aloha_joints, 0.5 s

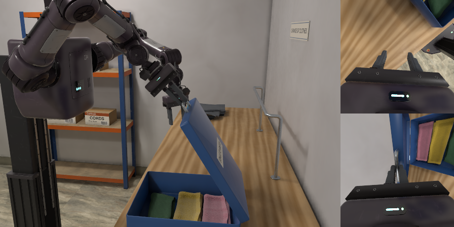R joints 133 21 -110 121 -72 -13 98, 505 -36 445, 71 3 -71, -70 -3 -71, 10. L joints 124 64 -131 117 -71 4 88, 433 304 272, 9 0 -100, -78 -62 -7, 56. Torso joints 835. Base. Camera 653 -1042 674, -18 95 -26, 98 18 0
[2.164, 1.112, -2.284, 2.044, -1.248, 0.078, 1.540, 0.51, 2.315, 0.359, -1.914, 2.119, -1.254, -0.225, 1.703, 0.09, 0.835, 0.000, 0.000, 0.000]

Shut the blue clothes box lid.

[2.162, 1.107, -2.284, 2.039, -1.246, 0.080, 1.540, 0.51, 2.333, 0.298, -1.956, 2.283, -1.225, -0.199, 1.908, 0.07, 0.835, 0.000, 0.000, 0.000]
